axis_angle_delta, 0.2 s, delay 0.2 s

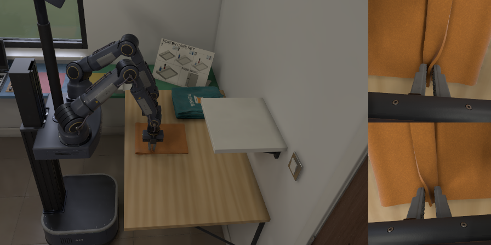R 450 -97 830, -4 5 -100, 100 -1 -4, 15. L 455 111 830, -3 -5 -100, -100 0 3, 10. Base. Camera 337 -1443 2172, 16 75 -64, 99 -13 9

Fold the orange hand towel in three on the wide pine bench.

right position: 0.2 0.0 0.4; rotation: -0.19 0.98 -0.02 0.6; gripper: 0.0
left position: 0.3 0.0 0.4; rotation: -0.18 0.98 0.03 0.6; gripper: 0.0
